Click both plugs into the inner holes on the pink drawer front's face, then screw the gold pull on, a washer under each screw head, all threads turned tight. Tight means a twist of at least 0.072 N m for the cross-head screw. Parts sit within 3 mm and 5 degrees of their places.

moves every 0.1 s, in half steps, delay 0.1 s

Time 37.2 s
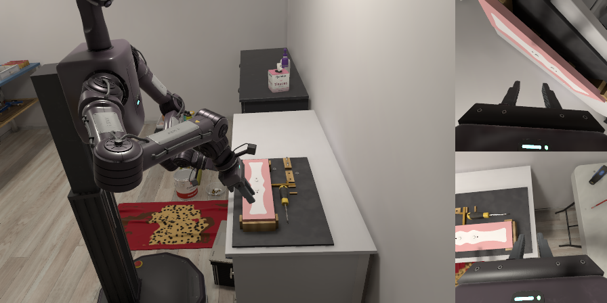C530 R506662457546589499497500400026e438587395 L496682527595530496484561577046e421643601

L484500510435486490500e418530503
L484500508435486490500e418526496
L486504508435486488500e431520489
L487508507435486488500
L491514504440488491500
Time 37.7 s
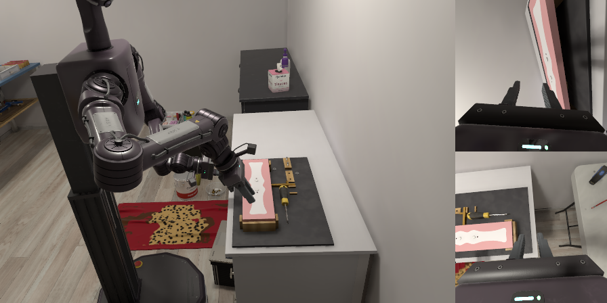C530 R506662458546589499497500400026e438587395 L493683529598518495485594531046e404649599

L495524505449490493500
L499550504470494495500
L507570504489498499500e505510462
L521570501e516508459
L533556500500500500500e520506458
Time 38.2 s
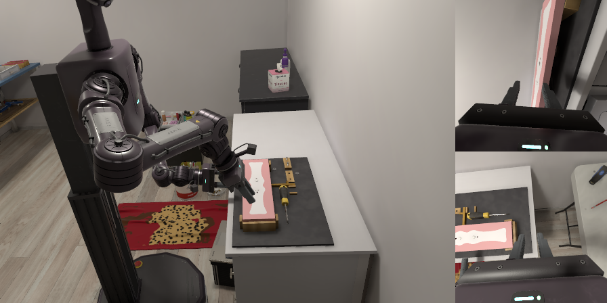C530 R506662458546589499497500400026e438587395 L494696530599511497489599500046e400651592

L523532500
hold
hold
hold
L523500500
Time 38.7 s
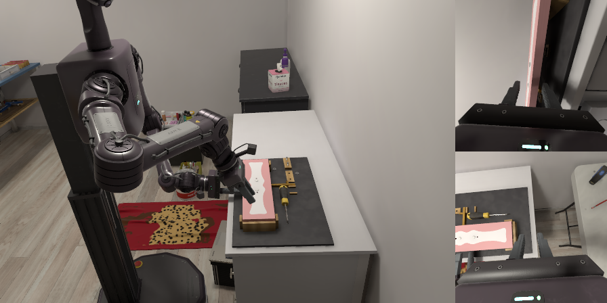C530 R506662458546589499497500400026e438587395 L498702530599511497489599500046e402652586

L549500498
L553498499
L539498500
L519498501
L502498501
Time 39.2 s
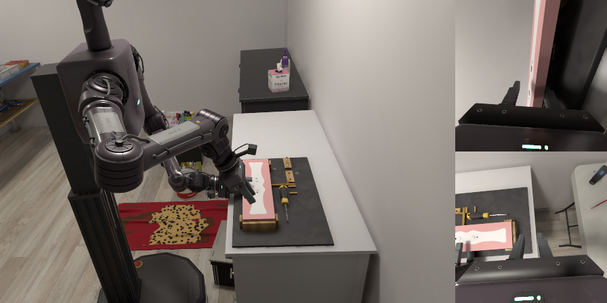C530 R507662457546589499497500400026e438587395 L509702529599512497488599500046e407652583

hold
L498498500500500500460
L499500502500500500460
L499500502500500500460
hold
L498498500500500500460
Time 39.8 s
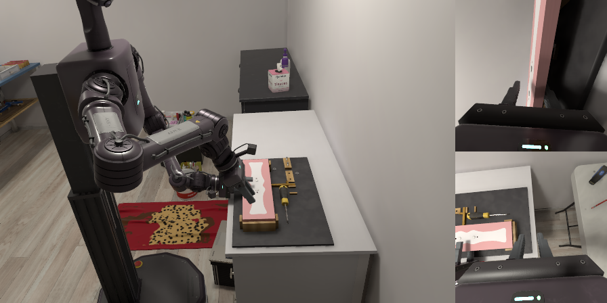C530 R506662457546589499497500400026e438587395 L509702529599512497488599500044e407652583

L498496500500500498471
hold
hold
hold
hold
L498468500
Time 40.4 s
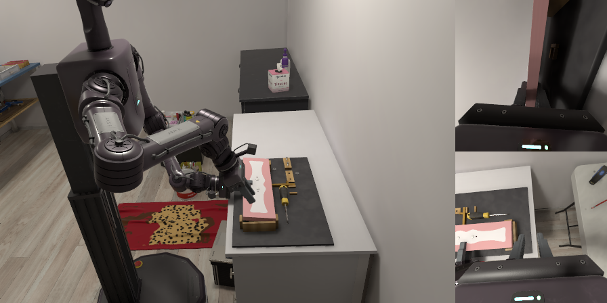C530 R506662458546589499497500400026e438587395 L509702529599511497489599500017e407652583

L499436502502500500500e509492543
L501416512510502498500
R500498508500500500497 L504410524520502497500
R511500543500500502497 L509404535534504495500
R524502578 L513398544542506495500e526470570
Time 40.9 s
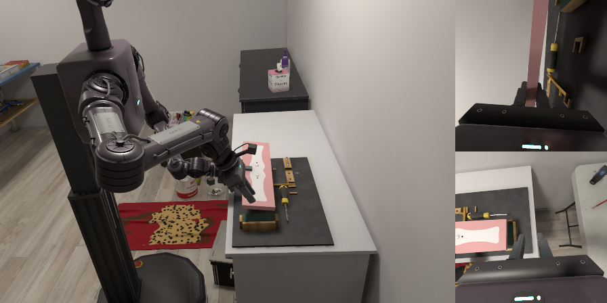C530 R507662459546589499497500400026e438587395 L509684532599513497488598513017e409649594

R533508597 L515400552546506494500e529462571
R534512599498500500500e594526577 L516402556548506494500e523460566
R531516595499500502500e589504580 L514408556550506495500e520456563
R528520592e584486584 L514414556554506494500e518452561
R528522592500502500500e572486587 L515420560556506494500e514448562
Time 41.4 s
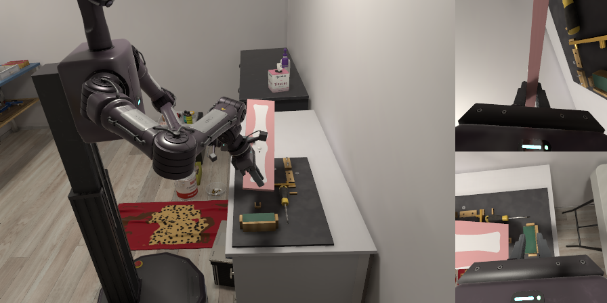C530 R516666485543590498497500400023e462594414 L514659547599513497491582557017e414639614

R530524591e560502590 L516426564554506494500e508444562
R532528591500500502500 L518436563554506494500e502442557
R531532589 L518448561556506494500e499442552
R529534590500500502500 L515458560556506494500e495444547
R529534588 L515464560554506494500e491446544
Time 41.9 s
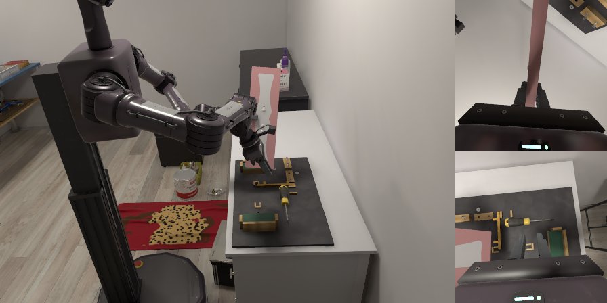C530 R525675510542591498496499400023e477595438 L519642564599512497498540592017e415623631

R528536586 L515466560554506494500e488446540
R528540584 L514468556550506495500
R527544582500500502500 L506480531530502496500
R526548576 L500490508
R519552559 L499496496500500498500
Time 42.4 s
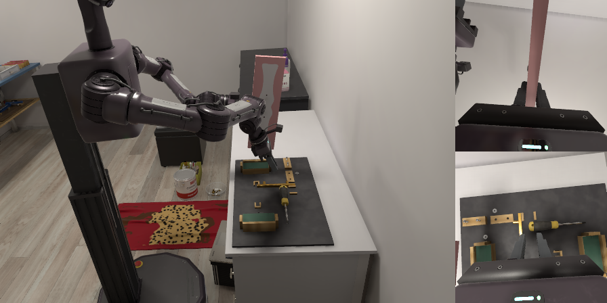C530 R534688536540591497495499400023e479601471 L522636577599512497503500600017e411610641

R512554538502500500500
R504558517
R500556502 L497496497501500498500
R499536496
hold
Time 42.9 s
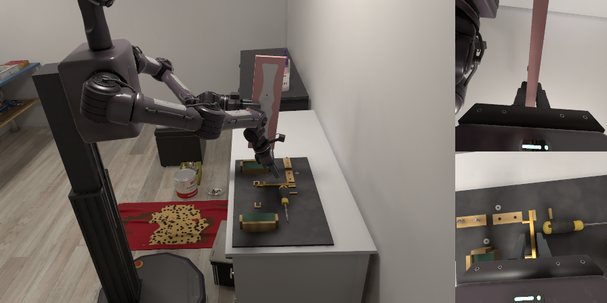C530 R536701542540591498495499400023e475607481 L522636577599512497503500600017e411610640

hold
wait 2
L497496497
R496498493 L497496495
hold
L497494495
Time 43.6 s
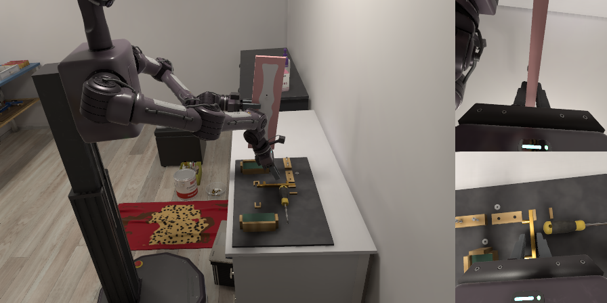C530 R536702542541591498495500400023e475608481 L522636577599512497503500600017e411610640

hold
hold
hold
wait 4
R499516496
R499532496
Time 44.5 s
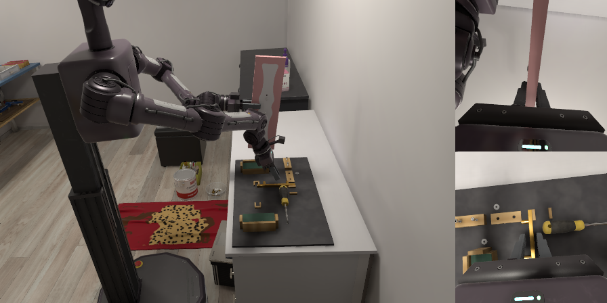C530 R536702541541591498495500400023e475608481 L522636576599512497503500600017e411610640

R497536497
R498532499
R497526497
R497518497
R497508497
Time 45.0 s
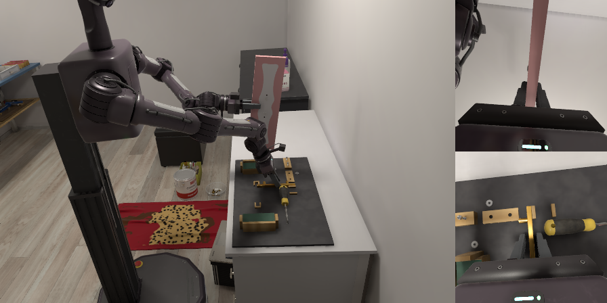C530 R536711541541591498495500400023e472612485 L522636577599512497503500600017e411610640

hold
hold
R497496497500500500477
hold
hold
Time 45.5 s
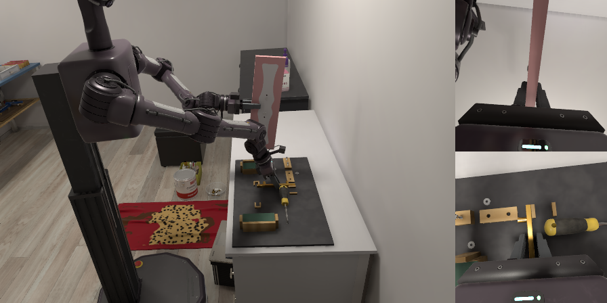C530 R536712541540591498495500400023e471613486 L522636576599512497503500600017e411610640

hold
hold
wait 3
R496466499
R493436498500498500500
R486434493499482504500 L497496497
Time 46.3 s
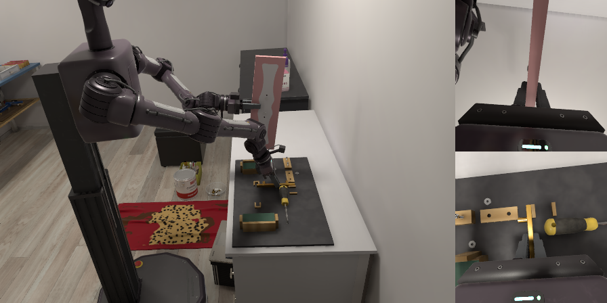C530 R536710541541591498495500400010e472612484 L522636577599512497503500600017e411610640

R472450489498466509500
R460466488496450509500
R451480486497438511500
R449488486499434511500
R451492486500434508500
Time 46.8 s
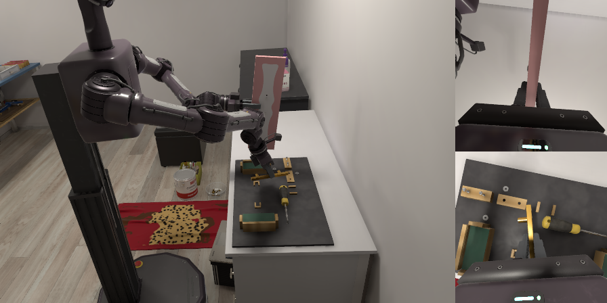C530 R528698539533594509531498405010e479603468 L522636576599512497503500600017e411610640

R449496486501434506500
R449498486503434503500
R449500486504434501500
R451502486506434500500
R448506484510434498500
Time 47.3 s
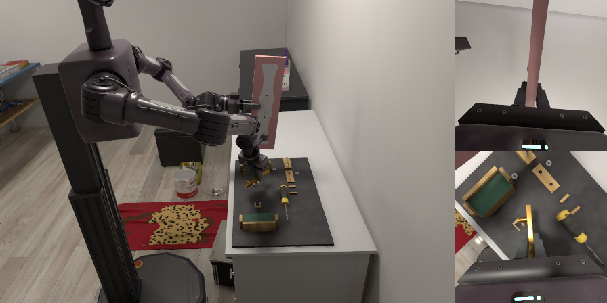C530 R515698535518595526581501442010e480598454 L522636576599512497503500600017e411610640

R450512484511436495500
R455522487509444496500
R465532491509456496500
R480546493505474497500
R493552496
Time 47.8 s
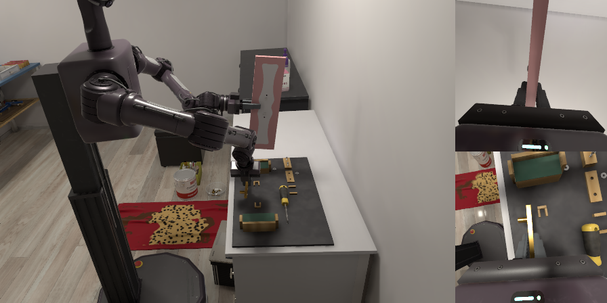C530 R503703532502592540600501493010e478597446 L522636576599512497503500600017e411610640

R496540499
R498522499
hold
hold
hold
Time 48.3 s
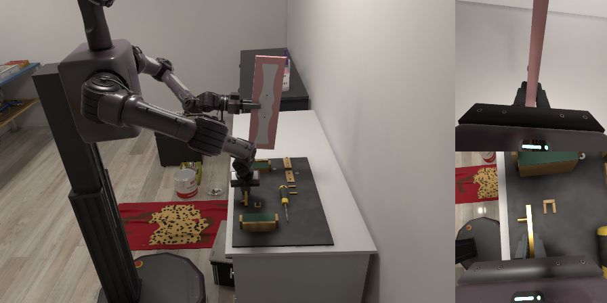C530 R502712532501591540600500497010e477602448 L522636576599512497503500600017e411610640

hold
R498498499
hold
R498500500
hold
hold
hold
R498500499500500500514
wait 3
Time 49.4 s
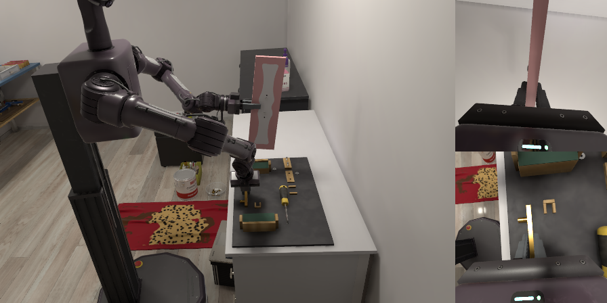C530 R502712532501591540600500497010e477602448 L522636576599512497503500600017e411610640

hold
hold
R498482499
R498454499
R499442494499492494500
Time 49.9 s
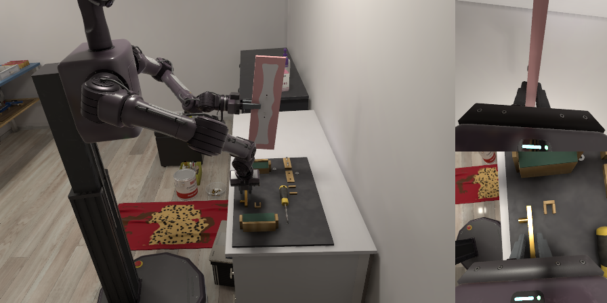C530 R502710532501591540600500497024e478602448 L522636576599512497503500600017e411610640

R496450491491478482503
R494464485486466471500
R492472484483456465500
R491478482478452464500
R494482483474450463500
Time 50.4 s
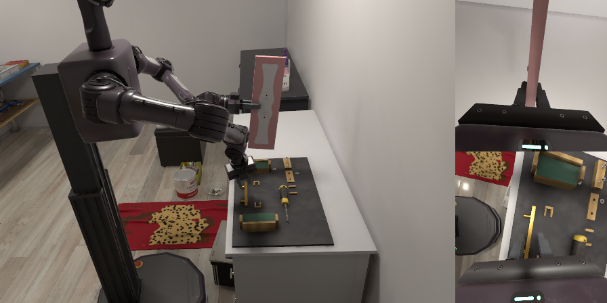C530 R501699528514594531592476531027e480589446 L522636576599512497503500600017e411610640

R493484481473450466500
R493484481471450466500
R493484479469452469500
R491484480468452471500
R491486482464452474500
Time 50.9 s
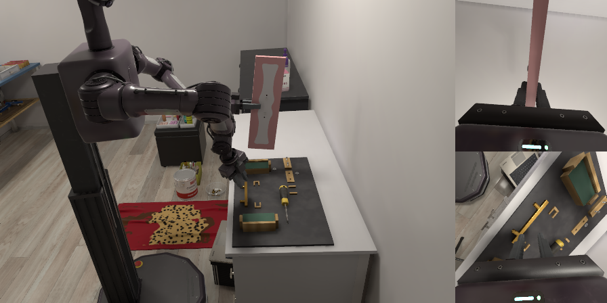C530 R500695524531593517561466572027e482581454 L522636576599512497503500600017e411610640

R493486481462452475500
R493486481461452475500
R493488479459454478500
R491498482463460483500
R495514487470470487500
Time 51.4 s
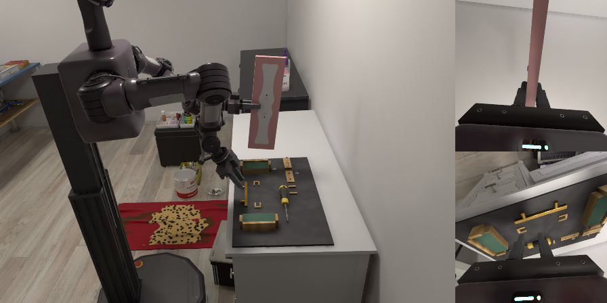C530 R498692519548588502515489598027e482574469 L522636577599512497503500600017e411610640

R496532491481482490500
R496550493493492496500
R497546497
R498522499
hold
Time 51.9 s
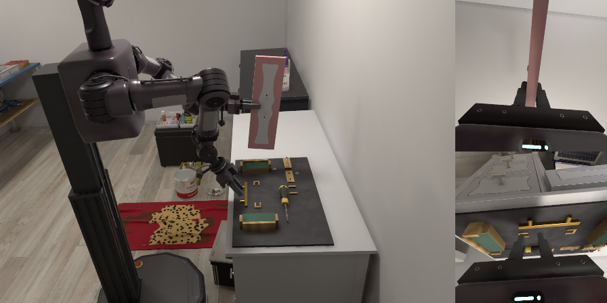C530 R498702518553585498503500600027e481580479 L522636576599512497503500600017e412610640

hold
hold
hold
hold
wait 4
R497518497
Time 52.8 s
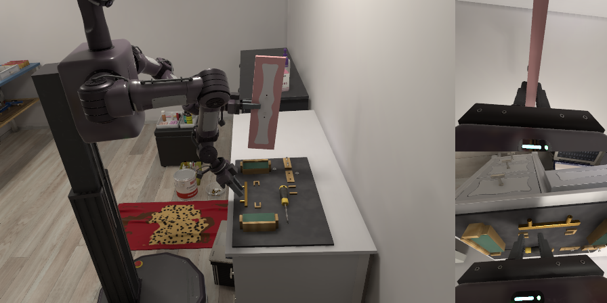C530 R498702518553585498503500600027e481581479 L522636576599512497503500600017e411610640

R495536497
R496538499
R498530499
R497524497
R498518499
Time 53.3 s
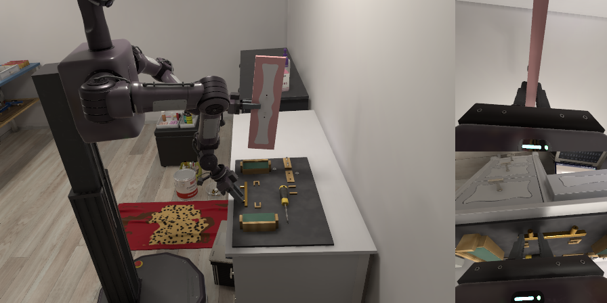C530 R497711518553585498503500600027e480588481 L522636577599512497503500600017e411610640

R498512499
hold
hold
R497498497500502500473
hold
R498498499
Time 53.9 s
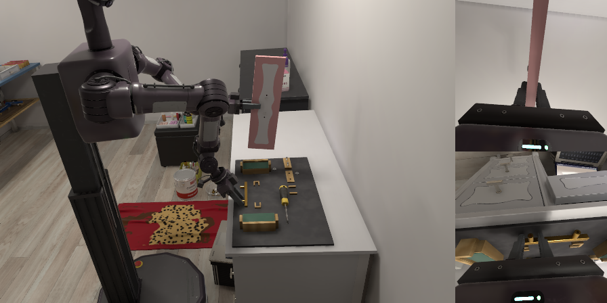C530 R497712518553585498504500600027e480589482 L522636576599512497503500600017e411610640

hold
R498498499
hold
hold
hold
R498470499
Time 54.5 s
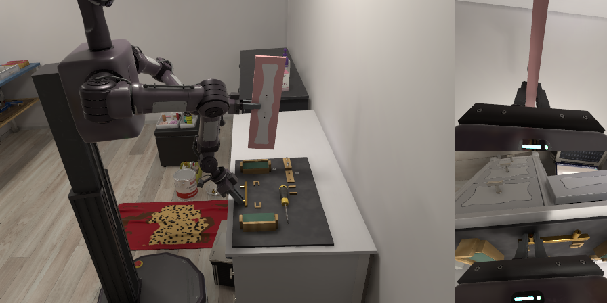C530 R497712518553585498504500600011e480589482 L522636576599512497503500600017e411610640

R498444500
R501440504508512498500
R500452506516524498500
R502466510524538498500
R503478514532550496500
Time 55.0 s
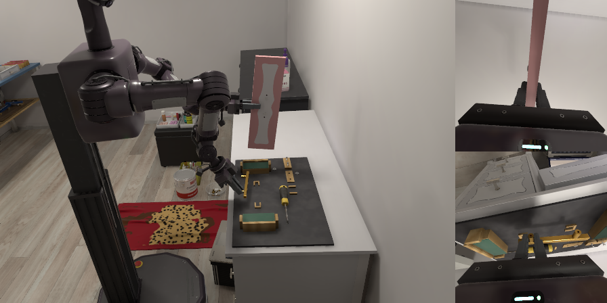C530 R497700519553585498516492598011e481582478 L522636576599512497503500600017e411610640

R502484516536556495500e502544458
R504484517536558495500e500550459
R505486513536556497500
R502486514536554497500
R502488514536556495500
